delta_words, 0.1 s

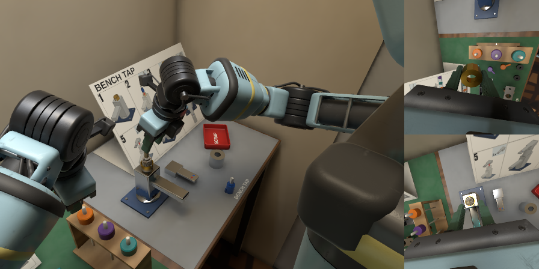R -83 455 525, -30 94 18, 53 1 85, 32. L -204 420 327, -21 95 24, 67 32 -67, 41. Base. Camera 654, 5 62 78, 100 -9 0

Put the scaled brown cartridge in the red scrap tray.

R left 10 down 18 near 3 tipaway 0 L up 1 close 10
